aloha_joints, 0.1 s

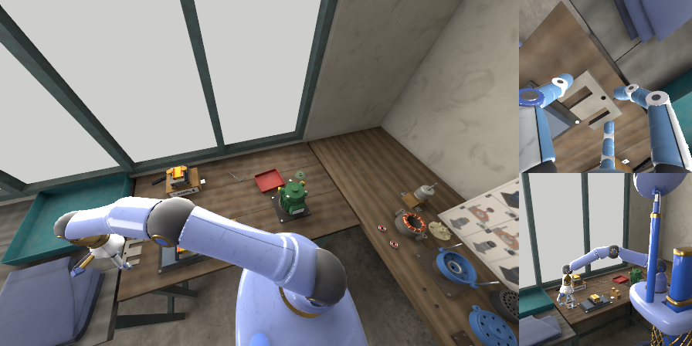R joints -68 64 14 52 -11 60 46, 233 625 62, -1 10 -99, 84 53 4, 77, tips 0 -60 146, 19 11 142, -46 34 146. Torso joints 538. Base. Camera 15 144 755, 61 -7 -79, -11 -99 0
[-1.182, 1.111, 0.237, 0.913, -0.196, 1.041, 0.805, 0.55, 0.000, -0.060, 0.146, 0.019, 0.011, 0.142, -0.046, 0.034, 0.146, 0.538, 0.000, 0.000, 0.000]

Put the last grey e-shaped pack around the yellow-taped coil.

[-1.154, 1.021, 0.242, 1.075, -0.196, 0.973, 0.798, 0.44, 0.000, -0.039, 0.145, 0.019, 0.011, 0.141, -0.027, 0.004, 0.141, 0.538, 0.000, 0.000, 0.000]
